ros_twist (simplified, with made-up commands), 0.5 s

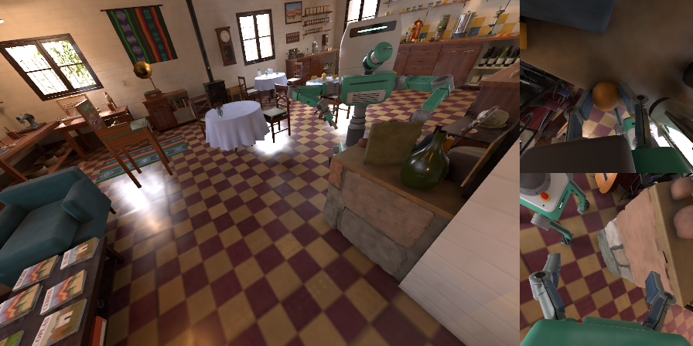R 408 -260 477, 8 48 -87, 96 21 21, 116. L 668 170 425, 10 -13 -99, -5 -99 12, 40. Base. Camera 1890 -418 1136, -75 -29 -60, -25 96 -15

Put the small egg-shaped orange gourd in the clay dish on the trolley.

right_twist: {linear: {x: 0.000, y: 0.000, z: 0.000}, angular: {x: 0.00, y: 0.00, z: 0.00}}
right_gripper: {position: 0.116}
left_twist: {linear: {x: -0.042, y: 0.020, z: 0.143}, angular: {x: 0.00, y: 0.00, z: 0.00}}
left_gripper: {position: 0.034}
cmd_vel: {linear: {x: 0.000, y: 0.000}, angular: {z: 0.000}}
